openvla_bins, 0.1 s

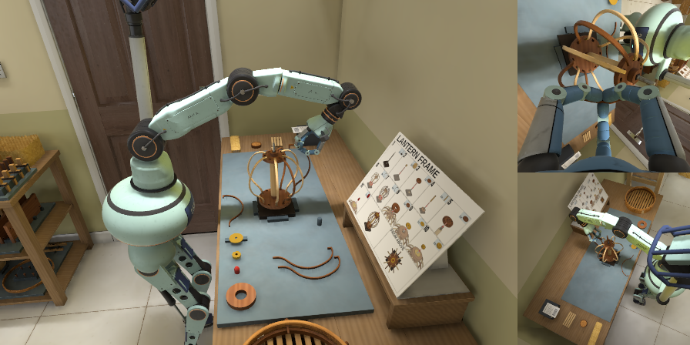R 146 -82 1233, -59 68 44, -70 -70 14, 4, tips 0 -10 131, 7 2 130, -13 6 132. Base. Camera 851, -5 -85 -52

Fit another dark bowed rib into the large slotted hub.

123 130 130 130 127 125 0 128 128 128 128 128 128 128 128 128 128 128 128
